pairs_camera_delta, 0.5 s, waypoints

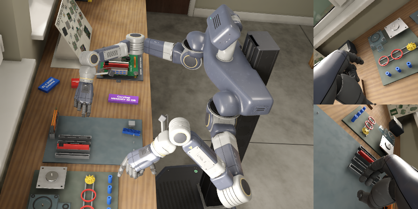R -313 33 1717, -20 75 62, 5 64 -76, 15, tips 15 32 124, 24 62 125, 6 62 126, -10 40 66, -21 39 59. L -67 231 1309, -12 75 65, 98 -4 21, 72, tips 15 13 123, 15 -106 123, 6 -43 74, -10 -40 66, -21 -39 59. Base. Camera 1293, 11 -74 -66

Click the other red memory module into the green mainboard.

R: position x=-33 y=+94 z=-101 rotation rx=-0.6 ry=-1.3 rz=+1.9 grip=+1 thumb thumb_x=+0 thumb_y=+0 thumb_z=+0 index index_x=+0 index_y=+0 index_z=+0 middle middle_x=+0 middle_y=+0 middle_z=+0 ring ring_x=+0 ring_y=+0 ring_z=+0 little little_x=+0 little_y=+0 little_z=-1 | L: position x=+0 y=+1 z=+0 grip=+1 thumb thumb_x=+0 thumb_y=+0 thumb_z=+0 index index_x=+0 index_y=-1 index_z=+0 middle middle_x=+0 middle_y=+0 middle_z=+0 ring ring_x=+0 ring_y=+0 ring_z=+0 little little_x=+1 little_y=+0 little_z=-1 | base forward=+0 left=+0 turn_left=+0.0
